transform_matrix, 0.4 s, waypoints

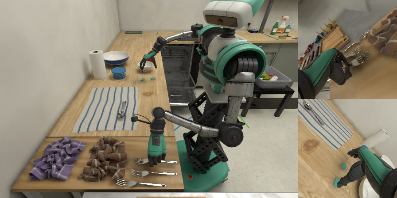R 422 -321 1041, -1 0 -100, 96 27 -1, 96, tips 15 -12 123, 21 106 124, 4 106 125, -13 107 122, -28 104 102. L 395 441 929, 1 5 -100, -6 -100 -5, 0, tips 18 -36 106, 19 -53 108, 6 -44 64, -10 -42 57, -22 -41 52. Base. Camera 397 856 1557, 2 -82 -57, -100 -2 -1
right matrix: -0.270 0.963 -0.006 0.422 0.963 0.270 0.001 -0.321 0.002 -0.005 -1.000 1.041; gripper: 0.096; thumb: 0.015 -0.012 0.123; index: 0.021 0.106 0.124; middle: 0.004 0.106 0.125; ring: -0.013 0.107 0.122; little: -0.028 0.104 0.102
left matrix: 0.998 -0.058 0.006 0.395 -0.058 -0.997 0.053 0.441 0.003 -0.053 -0.999 0.929; gripper: 0.000; thumb: 0.018 -0.036 0.106; index: 0.019 -0.053 0.108; middle: 0.006 -0.044 0.064; ring: -0.010 -0.042 0.057; little: -0.022 -0.041 0.052
base: 0.000 0.000 0.000

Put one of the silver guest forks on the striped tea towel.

left matrix: 0.994 -0.110 0.008 0.399 -0.111 -0.992 0.053 0.432 0.002 -0.053 -0.999 0.949; thumb: 0.018 -0.039 0.105; index: 0.019 -0.050 0.106; middle: 0.006 -0.045 0.065; little: -0.021 -0.041 0.052
